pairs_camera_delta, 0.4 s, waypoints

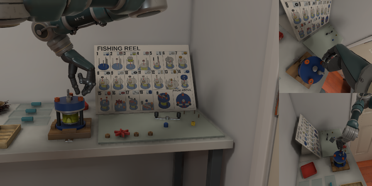R -192 -7 869, -9 97 22, 94 1 34, 3, tips 14 38 124, 21 57 125, 4 56 126, -10 40 66, -21 39 59. Base. Camera 361, 1 -97 -26

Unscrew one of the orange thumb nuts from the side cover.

position x=+2 y=+0 z=-2 rotation rx=-5.6 ry=+56.7 rz=+12.3 grip=+1 thumb thumb_x=+0 thumb_y=+0 thumb_z=+0 index index_x=-1 index_y=+1 index_z=+0 middle middle_x=+0 middle_y=+0 middle_z=+0 ring ring_x=+0 ring_y=+0 ring_z=+0 little little_x=+0 little_y=+0 little_z=+0 | base forward=+0 left=+0 turn_left=+0.0
